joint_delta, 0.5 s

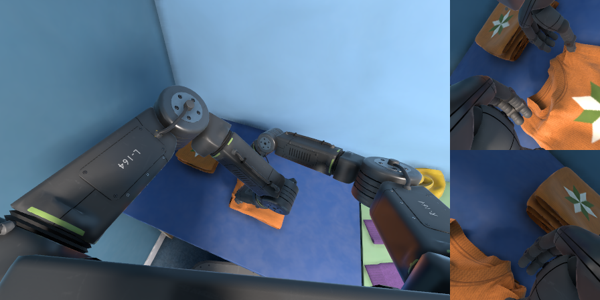R joints 58 24 -88 72 83 -49 -31, 498 -46 830, -12 -15 -98, 24 95 -18, 37, tips 13 15 104, 18 64 105, 3 64 105, -11 64 102, -23 66 91. L joints 85 -14 -128 93 74 -81 166, 357 -66 873, -10 -11 -99, -61 -78 15, 36, tips 13 -15 104, 18 -64 105, 4 -64 105, -10 -64 102, -23 -66 92. Torso joints 824. Base. Head 5 54. Camera 127 4 1484, 58 5 -81, 8 -100 0

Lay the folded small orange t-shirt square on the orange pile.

R448561545527563557397499t500500500i500500500m500500500r500500500l500499501 L500500500500500500500501t500501500m500500500r500500500l500500500 B500500500
